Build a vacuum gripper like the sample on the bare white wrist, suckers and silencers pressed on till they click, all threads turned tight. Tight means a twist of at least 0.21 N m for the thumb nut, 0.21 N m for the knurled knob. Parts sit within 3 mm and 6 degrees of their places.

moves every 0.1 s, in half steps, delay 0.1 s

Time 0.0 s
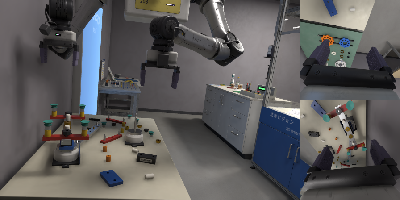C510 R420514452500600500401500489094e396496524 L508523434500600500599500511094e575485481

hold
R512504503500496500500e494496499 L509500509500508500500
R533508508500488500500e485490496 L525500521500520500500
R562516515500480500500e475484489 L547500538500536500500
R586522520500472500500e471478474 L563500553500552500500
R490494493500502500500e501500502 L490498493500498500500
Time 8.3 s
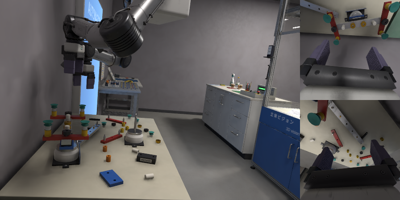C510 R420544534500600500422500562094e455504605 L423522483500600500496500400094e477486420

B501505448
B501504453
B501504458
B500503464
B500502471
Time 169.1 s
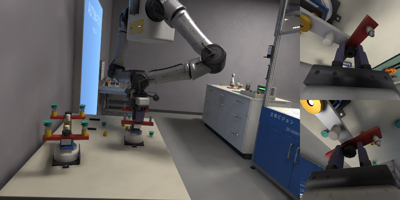C510 R485573570500600500401500517036e445528641 L492573505500600500539500408027e567495493

R499498498502398499500e433476448 L500498500499602498500
R500500500500398500500 L500498500500602500500
R498500501500398500500 L500498500500604500500
R502498499501396498500 L500498500500604500500
R499498498502396499500 L499498498500604500500
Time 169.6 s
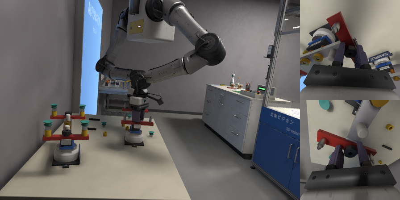C510 R485573570500600500438500421036e425520625 L492573505500600500437500422027e556485475

R500500500500398500500e455458436 L499498498500604500500
R500500500500404500464 L499498498500602500500
R499500498502440499500 L499498498500602500500
L499498498500604500500
L499498498500604500500
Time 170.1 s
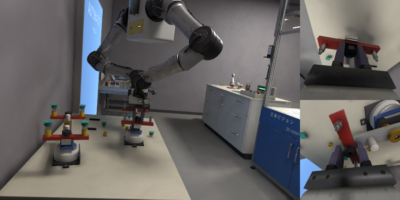C510 R485573570499600500500500400031e417512613 L492573505500600500400500499027e551481470

L499498498498596501500
L499498498498560501500
hold
hold
L499498498500500500500
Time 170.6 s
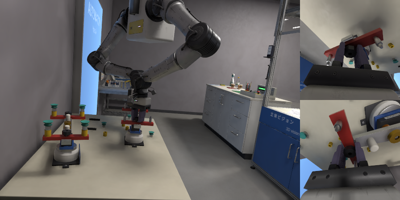C510 R485573570500600500499500400027e418512613 L492573505500600500415500552027e547479466

hold
hold
L499498498498498501510
L499498498498498501509
hold
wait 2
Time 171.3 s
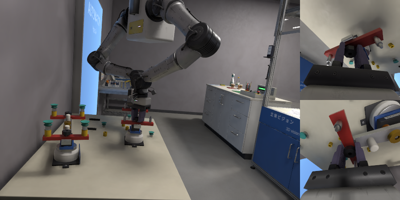C510 R485573570500600500499500400027e418512613 L492573505500600500415500553031e547479466

hold
R500498500500506500500 L498500501500492500500
R500498500500542500500 L498500501500456500500
R502498499500582500500 L498500501500418500500
R502498499498600501500 L501500502500400500500
